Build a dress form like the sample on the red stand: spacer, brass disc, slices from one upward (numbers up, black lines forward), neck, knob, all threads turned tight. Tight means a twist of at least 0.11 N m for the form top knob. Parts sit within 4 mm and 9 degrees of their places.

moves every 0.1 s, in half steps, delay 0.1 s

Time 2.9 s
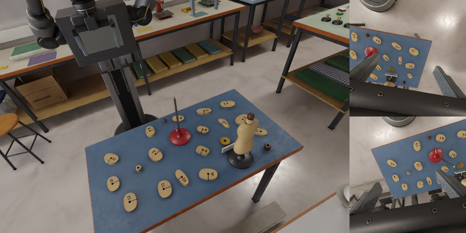C545 R424573415500600500593500537110e363505459 L527574493500600500593500537110e497504550

R496500498 L496500496 B502500510
R494500496 L496498494 B510500508
B522500516
B535501528
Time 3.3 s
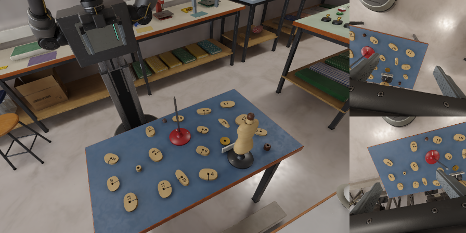C545 R431572416500600499591500542110e368505457 L529573500500600499591500542110e497505555

R510506492 L508506492 B545502538
L510506496 B554502545
B560502547
B564503551
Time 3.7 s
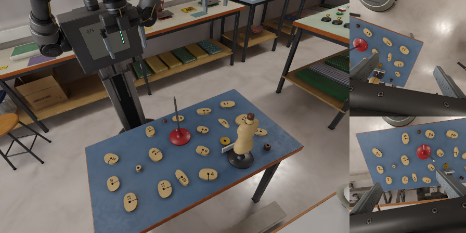C545 R455573404500600500585500552110e385505441 L543574499500600500585500552110e502504551

R498498500 B564503554
B561503550
B555502544
B547502538
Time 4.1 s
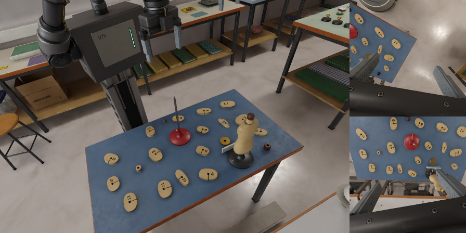C545 R487573394500600500576500565110e412505420 L559574501500600500576500565110e511504547

B537501530
B524501519
R490496502 B511501509
L490496502
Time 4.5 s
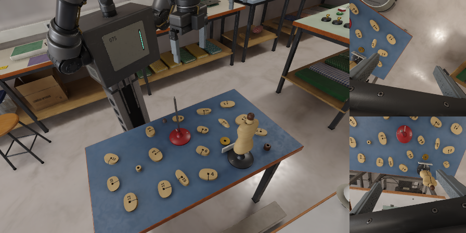C545 R504573391499600500571500570110e430505409 L568574503499600500571500570110e517504545

L492496502
hold
hold
hold
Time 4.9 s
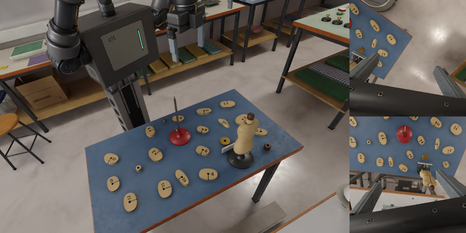C545 R503572392500600500571500571110e431505409 L567573504500600500571500571110e518504545

B500500500
L500498504498502500500
L503498512496504498500
L513502523492508498500
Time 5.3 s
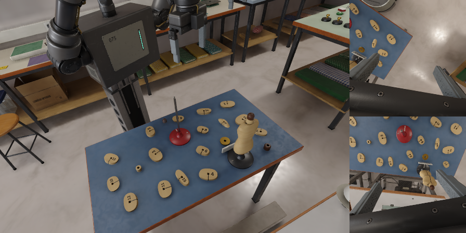C545 R504573391500600500571500571110e431505409 L568574504500600499572501570110e518505545

L521508531490512496500
L528512541486518495500
L532516547482522493500
L536522556480526489500
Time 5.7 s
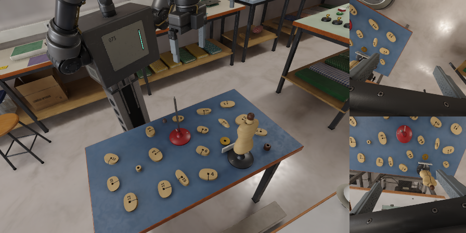C545 R504573391500600500571500571110e431505409 L573575511502600491578504562110e518508553

L537532560479530487500
L541542560479534485500
L546554556477538481500
L548568550477542479500
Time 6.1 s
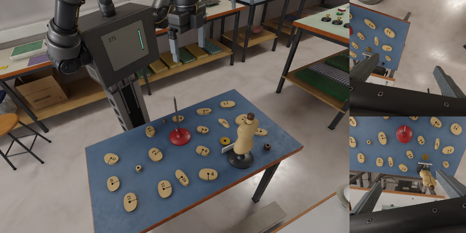C545 R503573391500600500571500571110e431505409 L581582523507596474590505542110e519518568

L546582540477546475500
L547592524477548471500
L548602504477552467500
L547608482480554463500e532622539
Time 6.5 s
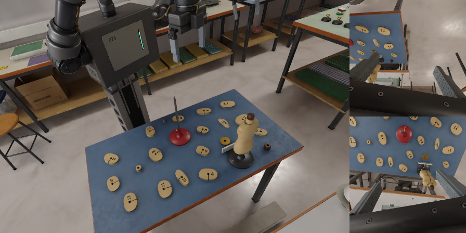C545 R504573391500600500571500571110e431505409 L591600529512588455599492511110e522537584

L546614456482558457500e541630524
L543612430484562453500e548628504
L540608412488562451500e553616484
L534604401492560450500e553602472
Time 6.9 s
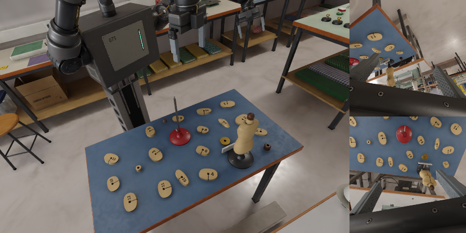C545 R504573392500600500571500571110e431506409 L600623519513577438588462472110e530562588

L526596399498558448500e552584460
L520586397502560446500e550574450
L519574391504560444500e553562442
Re500498498 L517564385507560440500e551544432
